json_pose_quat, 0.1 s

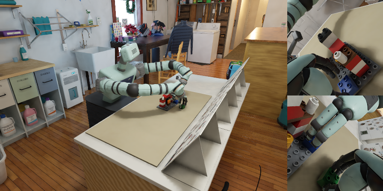R 654 46 831, 0 0 -100, 18 98 0, 25, tips 13 20 104, 19 58 105, 4 57 105. L 584 95 859, -2 -2 -100, 13 99 -2, 41, tips 13 -12 104, 20 -66 106, 5 -66 105. Base. Camera 1092 -1085 1459, -52 75 -41, 83 56 -2
{"right": {"position": [0.654, 0.046, 0.831], "rotation": [0.001, -0.090, -0.996, 0.001], "gripper": 0.025, "thumb": [0.013, 0.020, 0.104], "index": [0.019, 0.058, 0.105], "middle": [0.004, 0.057, 0.105]}, "left": {"position": [0.584, 0.095, 0.859], "rotation": [0.009, -0.064, -0.998, 0.011], "gripper": 0.041, "thumb": [0.013, -0.012, 0.104], "index": [0.020, -0.066, 0.106], "middle": [0.005, -0.066, 0.105]}, "base": [0.000, 0.000, 0.000]}

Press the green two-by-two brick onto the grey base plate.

{"right": {"position": [0.646, 0.038, 0.848], "gripper": 0.010, "thumb": [0.016, 0.051, 0.091], "index": [0.018, 0.042, 0.100], "middle": [0.004, 0.041, 0.099]}, "left": {"position": [0.582, 0.107, 0.898], "rotation": [0.009, -0.060, -0.998, 0.007], "gripper": 0.046, "thumb": [0.013, -0.009, 0.104], "index": [0.020, -0.069, 0.105], "middle": [0.005, -0.070, 0.105]}}
